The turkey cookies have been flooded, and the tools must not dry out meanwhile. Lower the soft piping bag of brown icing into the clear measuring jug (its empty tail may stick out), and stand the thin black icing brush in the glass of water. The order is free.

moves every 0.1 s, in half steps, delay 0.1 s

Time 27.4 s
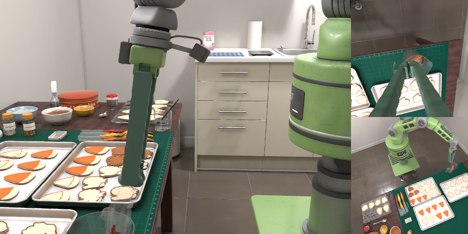C517 R479574399484598487494486401000e556449467

hold
hold
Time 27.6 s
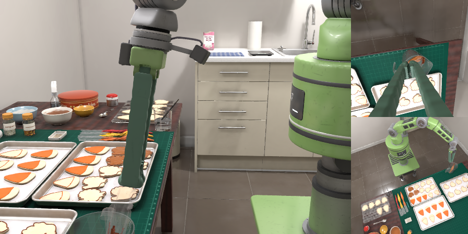C517 R479574399484598487494486401000e556449467

R500500500500500500525
hold
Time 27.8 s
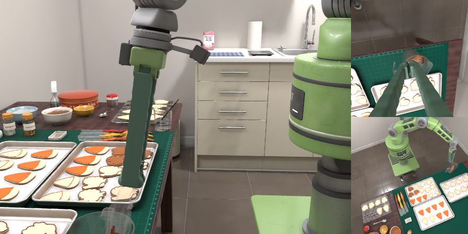C517 R479574399484598487494486401000e556449467

hold
hold
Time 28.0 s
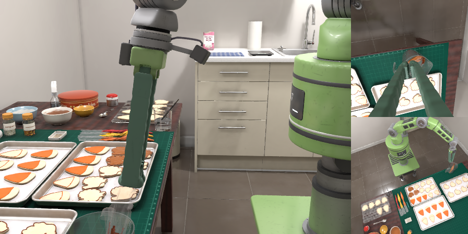C517 R479574399484598487494486401003e556449467

hold
hold
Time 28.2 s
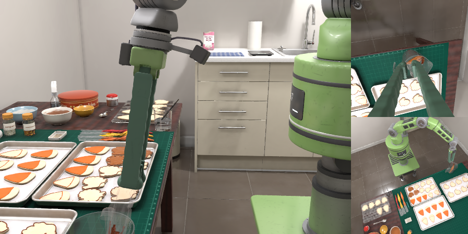C517 R479574399484598487494486401017e556449467

hold
hold
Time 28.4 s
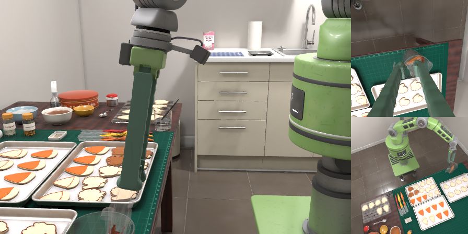C517 R479574399484598487494486401025e556449467

R500498500500500500525
R504486500
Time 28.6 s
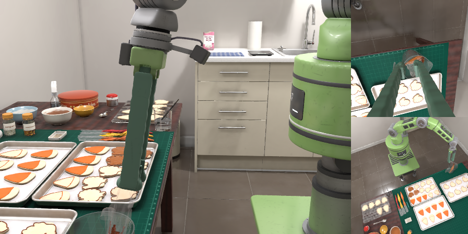C517 R479574399484598487494486401025e556449467

R506470502
R512452505
